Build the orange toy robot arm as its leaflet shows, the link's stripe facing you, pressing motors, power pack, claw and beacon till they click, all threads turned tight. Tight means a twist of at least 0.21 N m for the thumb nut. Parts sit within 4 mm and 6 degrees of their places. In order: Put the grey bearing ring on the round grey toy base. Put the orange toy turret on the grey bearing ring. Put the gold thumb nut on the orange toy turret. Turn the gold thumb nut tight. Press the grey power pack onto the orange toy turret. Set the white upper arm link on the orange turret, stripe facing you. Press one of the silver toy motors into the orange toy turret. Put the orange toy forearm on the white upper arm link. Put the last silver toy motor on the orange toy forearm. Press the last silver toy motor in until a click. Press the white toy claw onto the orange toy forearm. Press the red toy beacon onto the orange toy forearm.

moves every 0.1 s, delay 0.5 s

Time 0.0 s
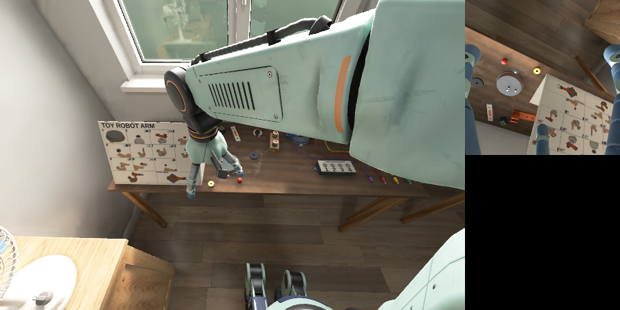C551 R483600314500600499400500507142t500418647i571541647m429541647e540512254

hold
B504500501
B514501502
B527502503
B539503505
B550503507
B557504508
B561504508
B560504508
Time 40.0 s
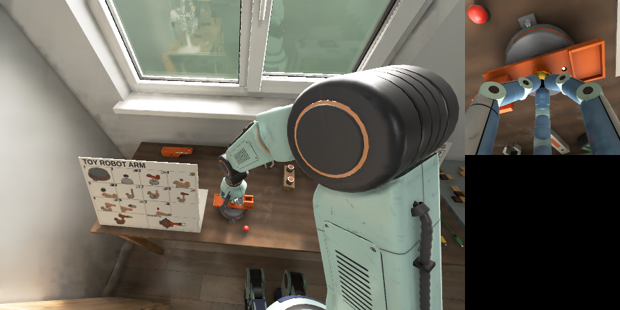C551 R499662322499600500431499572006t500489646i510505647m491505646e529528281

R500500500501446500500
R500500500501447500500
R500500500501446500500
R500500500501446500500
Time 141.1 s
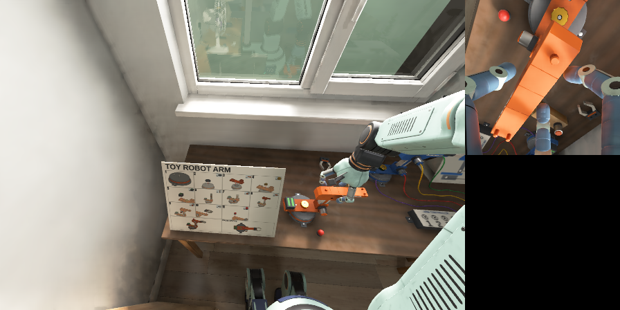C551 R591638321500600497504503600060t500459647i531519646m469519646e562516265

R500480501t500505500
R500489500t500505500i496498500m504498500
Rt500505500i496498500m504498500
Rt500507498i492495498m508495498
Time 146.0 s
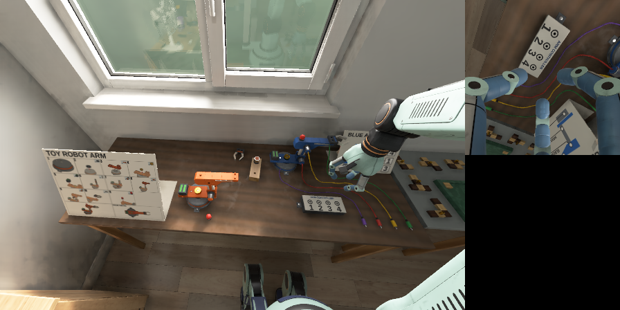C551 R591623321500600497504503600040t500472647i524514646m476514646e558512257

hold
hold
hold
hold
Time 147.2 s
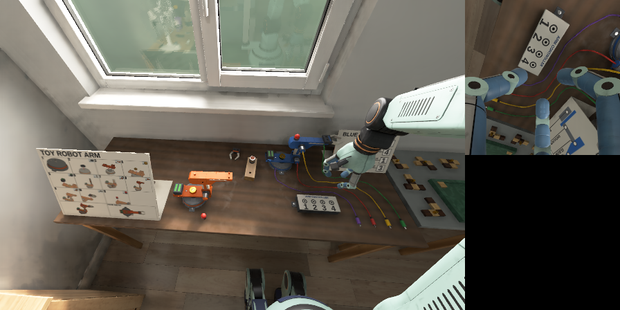C551 R586624325500600497510503599040t500472647i524514646m476514646e558513260

R459514534502514500500
R460514533502515501500
R461515533501515501500
R461515533501514500500
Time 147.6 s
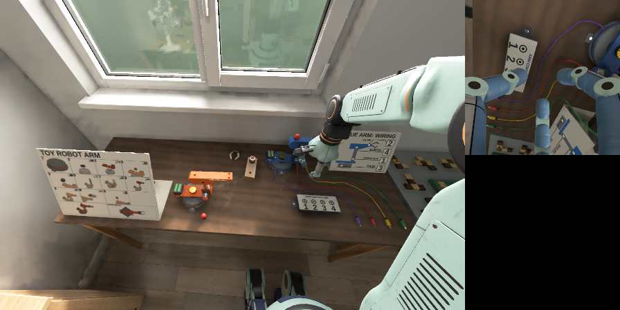C551 R569630339501600497531503595040t500472647i524514646m476514646e556518270

R460514534501514500500
R460515533501515501500
R462518531502514501500
R465522529502513500500
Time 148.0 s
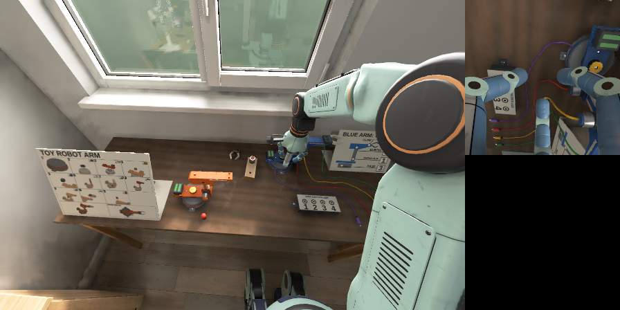C551 R552637353501600498551501586040t500472647i524514646m476514646e551526282

R477526520501508500500
R489529510501504501500
R497519504
R499506501
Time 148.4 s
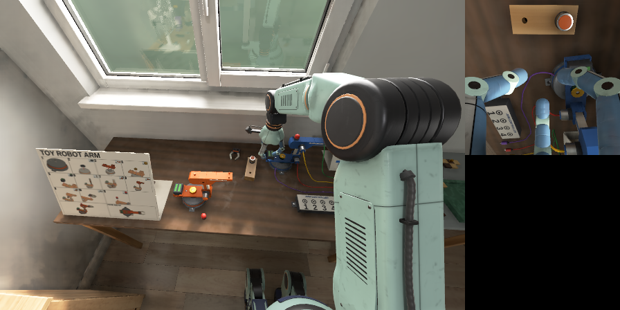C551 R537642366501600497566501575040t500472647i524514646m476514646e544538294

hold
R500500500500500500500
hold
R501501500
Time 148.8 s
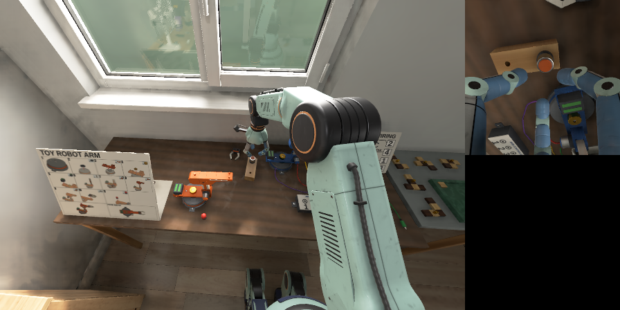C551 R524653376501600498577501563040t500472647i524514646m476514646e538550303

R501508501
R500516501501500500500
R500519502
R500519501
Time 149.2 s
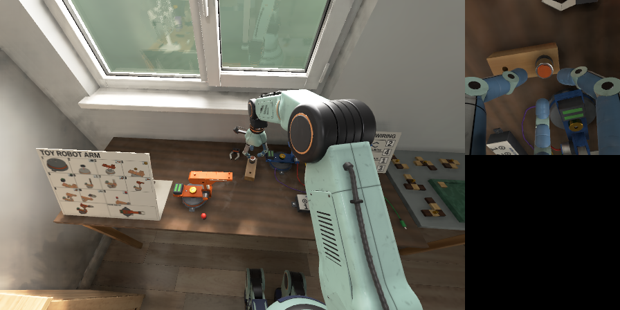C551 R523656377500600499578501563040t500472647i524514646m476514646e538550303

R500518501
R500515501
R500508500
R500503500
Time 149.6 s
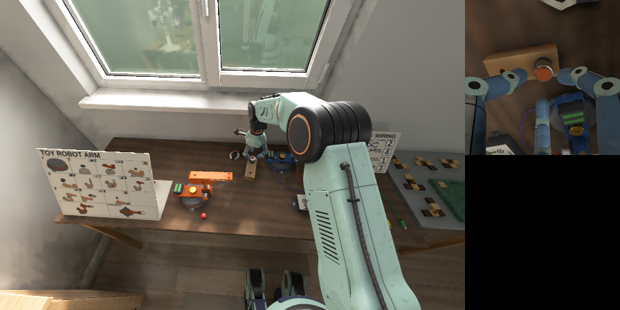C551 R524659377500600499578500563040t500472647i524514646m476514646e538552304

R500500500
Rt500506500i495497500m504497500
Rt500512500i490494500m510494500
Rt500512500i490494500
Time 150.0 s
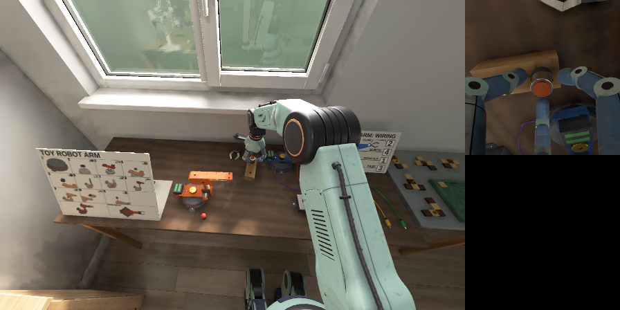C551 R524666378500600500578500563040t500472647i524514646m476514646e538557307

Rt500505500m507496500
Rt500507496i491495495m509495495
Rt500517490i479488486m521488486
Rt500526483i469482475m531482475
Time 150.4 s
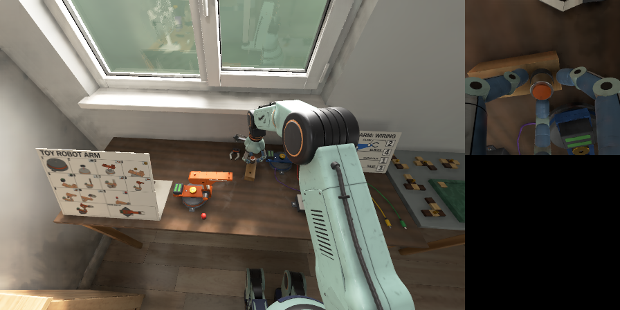C551 R524668378500600500578500563035t500475647i522513647m478513646e538557307

hold
Rt500524485i470483477
Rt500524486m530482477
hold
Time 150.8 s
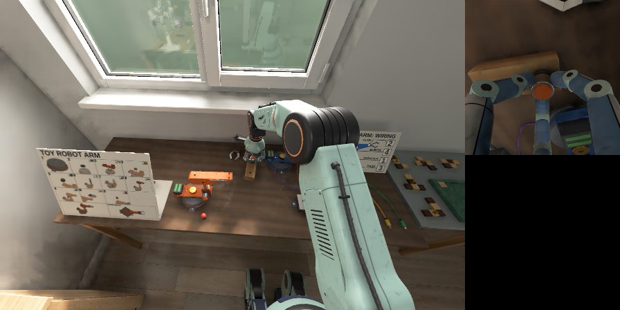C551 R524668378500600500578500563022t500482647i516509647m483510647e538557307

hold
R500488500
R500475500501500501500
R500464499504501503500
